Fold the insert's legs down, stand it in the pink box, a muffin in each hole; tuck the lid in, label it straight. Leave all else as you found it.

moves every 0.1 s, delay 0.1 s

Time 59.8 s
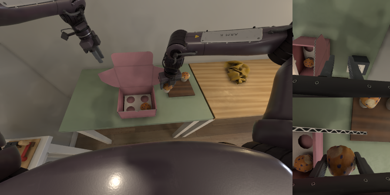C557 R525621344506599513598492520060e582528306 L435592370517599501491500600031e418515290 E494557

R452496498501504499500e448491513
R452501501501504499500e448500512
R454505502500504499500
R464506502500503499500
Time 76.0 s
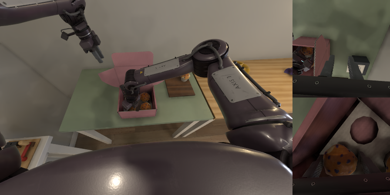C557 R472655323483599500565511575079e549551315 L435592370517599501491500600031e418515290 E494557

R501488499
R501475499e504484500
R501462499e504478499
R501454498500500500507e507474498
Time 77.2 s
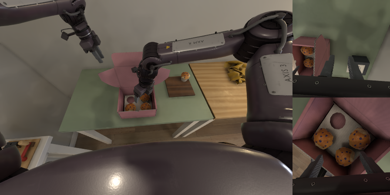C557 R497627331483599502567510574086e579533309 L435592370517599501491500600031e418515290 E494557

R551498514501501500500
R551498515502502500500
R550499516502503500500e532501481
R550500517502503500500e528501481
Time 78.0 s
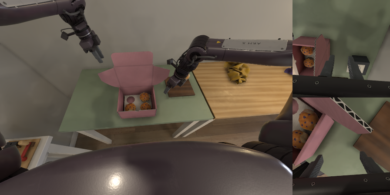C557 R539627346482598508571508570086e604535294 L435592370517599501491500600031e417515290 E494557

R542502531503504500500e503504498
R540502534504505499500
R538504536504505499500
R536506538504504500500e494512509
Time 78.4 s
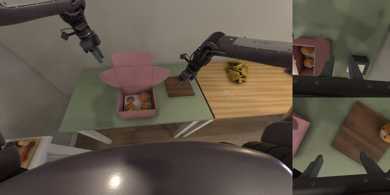C557 R557629360482598513575505566086e608537291 L435592370517599501491500600031e417515290 E494557

R533509539505504500500
R530513539505505501500
R527516539505505501500
R524518537505504501500
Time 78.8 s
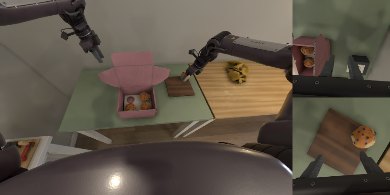C557 R573633378483596520580502561086e605541295 L434592370517599501491500600031e417515290 E494557

R518516529505503501500
R511511519504502501500
R504504509
hold
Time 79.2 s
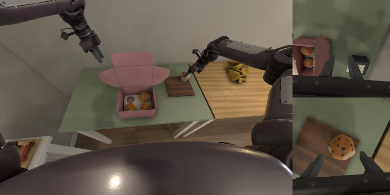C557 R582640391482595526582500557086e599548300 L435592370517599501491500600031e417515290 E494557

hold
hold
hold
hold
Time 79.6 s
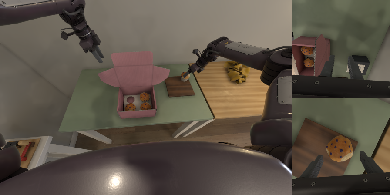C557 R582640392482595527582500557086e598548301 L435592370517599501491500600031e417515290 E494557

R498499498
R497499498
hold
R498499498
hold
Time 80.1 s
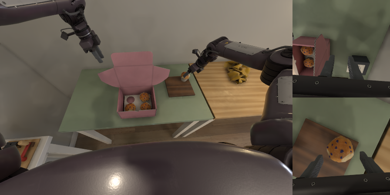C557 R581641392482595527582500557086e598548301 L435592370517599501491500600031e417515290 E494557

hold
R498506501
R496514504
R495519505
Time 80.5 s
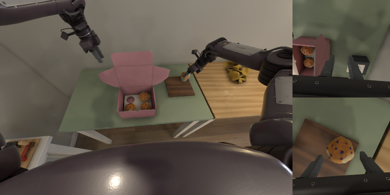C557 R581643393482595527582500557086e597549302 L434592370517599501491500600031e417515290 E494557

R495519505
R496517504
R496514503
R497507500
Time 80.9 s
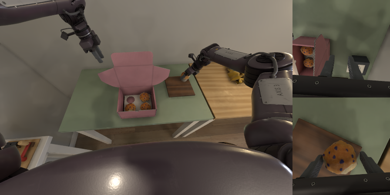C557 R579651396482595527582500557086e592555305 L435592370517599501491500600031e417515290 E494557

R499501498
hold
R499499498500500500497
R499499498500500500496
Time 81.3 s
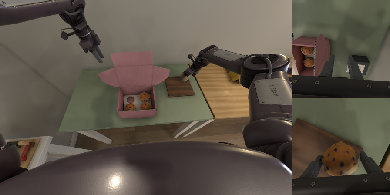C557 R579653396482595527582500557086e590557306 L435592370517599501491500600031e417515290 E494557

hold
hold
hold
R500498497500500500497
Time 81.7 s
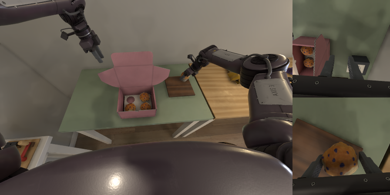C557 R579653396482595527582500557082e590557306 L435592370517599501491500600031e417515290 E494557

hold
R499499498500500500497
hold
R499499498500500500497
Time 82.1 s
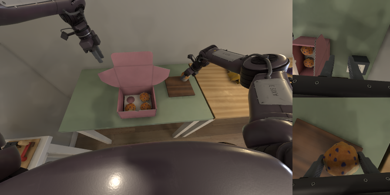C557 R579653396482595527582500557076e590556306 L435592370517599501491500600031e417515290 E494557

hold
hold
R500499498500500500497
hold
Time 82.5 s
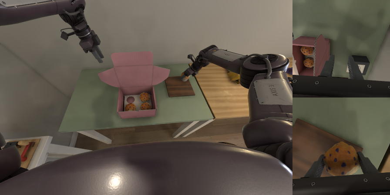C557 R579653396481595527582500557073e590557306 L435592370517599501491500600031e417515290 E494557

hold
R499499497501500500497
hold
hold
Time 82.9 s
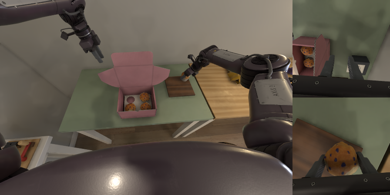C557 R579653396481594527582500557070e590557306 L435592370517599501491500600031e417515290 E494557

R499489498500500500497
R497479496
R490475488e510481494
R482477477500500500497
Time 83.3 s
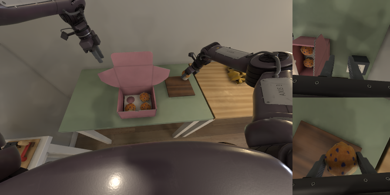C557 R578648395481594527582500557068e592554304 L435592370517599501491500600031e417515290 E494557

R475479468
R470482463499499500500
R469484461
R468485461500499500497
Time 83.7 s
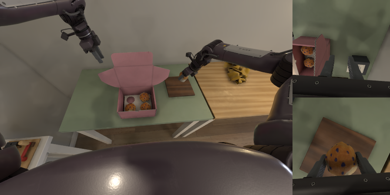C557 R567640382481594527582500557066e603546297 L435592370517599501491500600031e417515290 E494557

R468486460500499500496
R469486459499499500508e508494491
R469486460499498500508e505492493
R467486461
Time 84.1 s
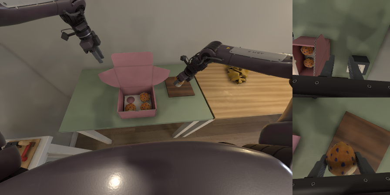C557 R552633362481595526581500559064e610543289 L435592370517599501491500600031e417515290 E494557

R465485463500499500508
R463483467
R461483471500499501500
R458483475e485490515
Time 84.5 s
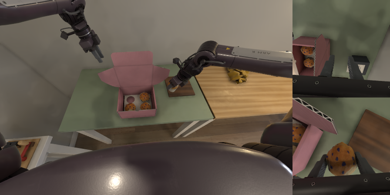C557 R538626349481594527580500559063e611541289 L434592370517599501491500600031e418515290 E494557

R455484482500498501500e477488521 L499500498
R452486488501498501500e470490525
R449489493501499501508e465493527
R448492496501499502500e461494526
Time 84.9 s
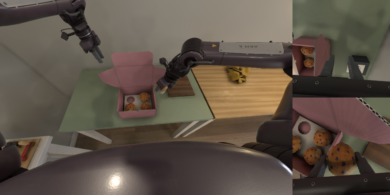C557 R515620342479594527579500561063e598536300 L434592370517599501491500600031e418515290 E494557

R449495499501499502500e459496524
R449497500502499501500e457498522
R450501500502499501500e455502520
R450503501501499502500e454505517
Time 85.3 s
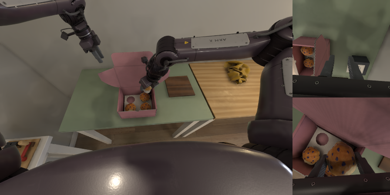C557 R496619342477593528578500562062e584534307 L435592370517599501491500600031e418515290 E494557

R450504501501499502500e455504513
R453505500
R463504500502499501500
R474503500
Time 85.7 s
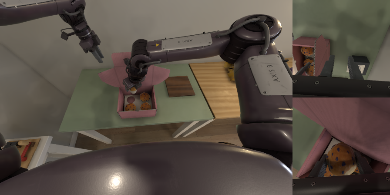C557 R474622343475592529578501563062e564536313 L435592370517599501491500600031e418515290 E494557

R488501499
hold
hold
hold
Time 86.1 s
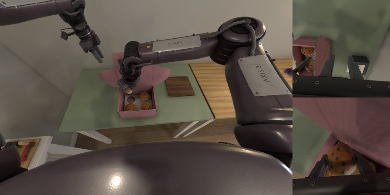C557 R469622343474592530577501563062e558537314 L435592370517599501491500600031e418515290 E494557

R501499499
hold
R501499499
R503499499
hold
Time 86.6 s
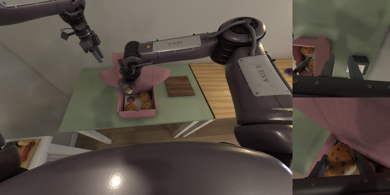C557 R469622343474592530577501564062e558537314 L435592370517599501491500600031e418515290 E494557

hold
hold
hold
R500508499
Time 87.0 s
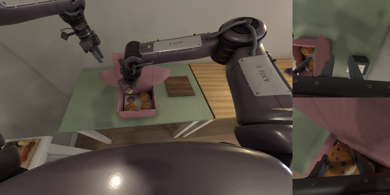C557 R470622343474592530577501564062e558537314 L435592370517599501491500600031e418515290 E494557

R501519499
R501527499e496513502
R501531499
R501534499
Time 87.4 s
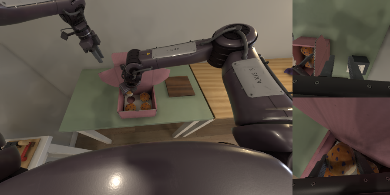C557 R470634344474592530577501563062e557543315 L435592370517599501491500600031e418515290 E494557

R501534498
R501530499
R501524499e495514501
R502519499e496509501
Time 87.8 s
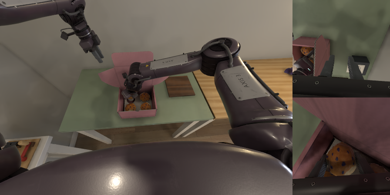C557 R470646344474592530577501563062e555550315 L435592370517599501491500600031e418515290 E494557

R501515498
R501512499
R501510499500500500517
R501506499
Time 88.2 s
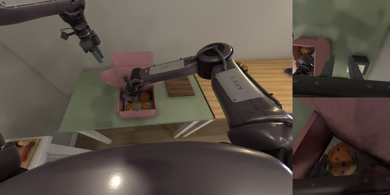C557 R470653344474592530577501563062e554554315 L435592370517599501491500600031e418515290 E494557

hold
hold
hold
hold
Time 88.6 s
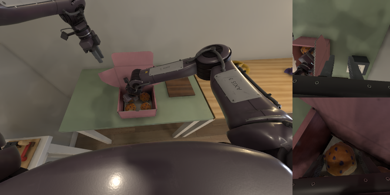C557 R470654344474592530577501564079e553555315 L435592370517599501491500600031e418515290 E494557

hold
hold
R501487499
R501473499
R500459499e505477499
